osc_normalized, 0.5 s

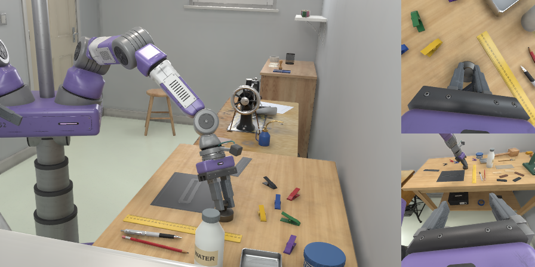R 385 -39 1057, 33 86 -40, 94 -31 10, 94. L 576 526 879, 45 17 -88, 36 -93 0, 23. Camera 1486 264 1389, -93 19 -32, 19 98 4

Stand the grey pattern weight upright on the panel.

[0.000, 0.000, 0.000, 0.000, 0.000, 0.000, -1.00, -0.003, 0.002, 0.216, 0.000, 0.000, 0.000, 0.97]
